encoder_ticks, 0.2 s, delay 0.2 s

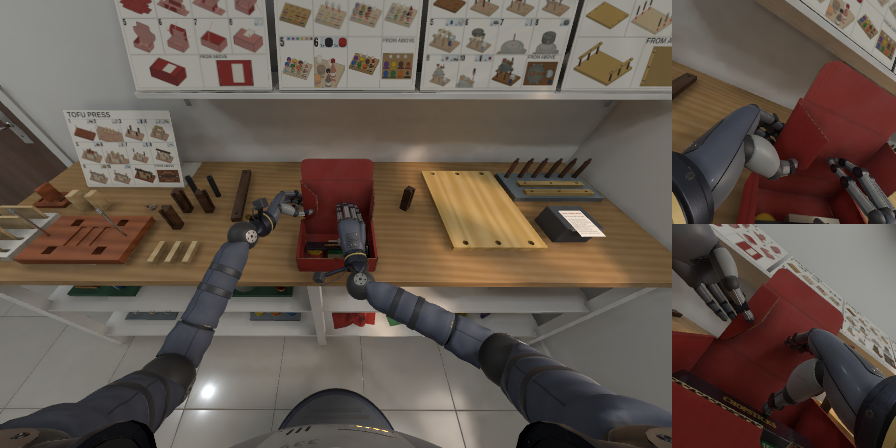R joints 28 19 -64 90 -65 -51 98, 611 -16 937, 84 11 -54, 53 7 84, 96, tips 14 -9 124, 21 106 124, 4 106 125, -12 107 122, -28 105 102. L joints 19 16 -17 91 48 -31 43, 651 92 985, 35 -86 -38, -94 -32 -14, 34, tips 13 -19 125, 21 -68 126, 4 -68 126, -12 -69 121, -27 -69 109. Torso joints 763. Base. Head 0 48. Camera 126 1 1473, 67 0 -74, 0 -100 0
2364,2269,1319,3077,1310,1465,3158,96,14,-9,124,21,106,124,4,106,125,-12,107,122,-28,105,102,2268,2232,1860,3083,2591,1696,2539,34,13,-19,125,21,-68,126,4,-68,126,-12,-69,121,-27,-69,109,763,0,0,2048,2049,2593

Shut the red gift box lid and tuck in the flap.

2358,2267,1314,3058,1299,1468,3176,96,16,-39,108,22,105,124,4,106,125,-12,107,121,-28,105,102,2301,2253,1830,3054,2670,1682,2506,18,16,-30,123,21,-59,124,4,-62,125,-12,-59,121,-27,-62,109,762,0,0,2048,2051,2593
